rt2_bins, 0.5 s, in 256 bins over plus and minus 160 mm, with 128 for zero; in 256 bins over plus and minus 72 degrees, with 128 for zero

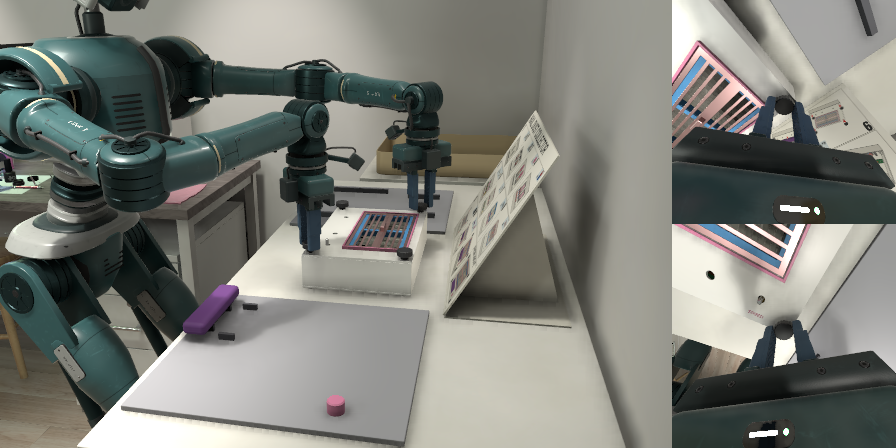R 477 -79 88, 0 0 -100, 70 -71 0, 25. L 617 191 90, 1 -1 -100, 73 68 0, 25. Base. Camera 850 -1033 462, -31 90 -32, 95 32 -2

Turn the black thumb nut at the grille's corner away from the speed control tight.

0 127 127 128 128 128 34 255 128 129 128 129 128 31 255 128 128 128
